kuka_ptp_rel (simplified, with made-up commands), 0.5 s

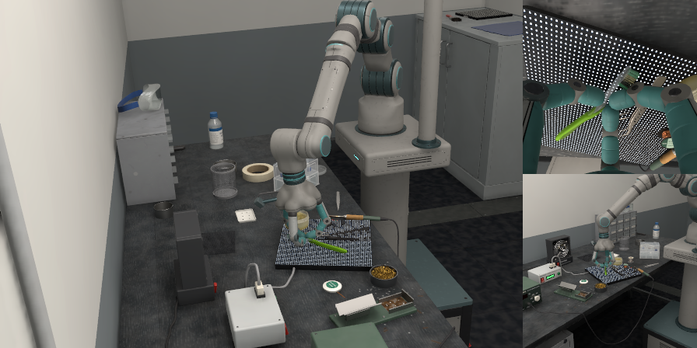R joints -53 31 22 79 9 49 169, 407 450 25, -10 6 -99, -54 -84 0, 8, tips 0 -18 161, 8 5 160, -11 7 160. Camera 735 1834 849, -14 -91 -40, -98 18 -6

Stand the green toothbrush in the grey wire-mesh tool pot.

PTP_REL {A1 1.98, A2 -11.64, A3 -4.67, A4 13.50, A5 -0.46, A6 -4.67, A7 -0.72}
GRIP(4.1)
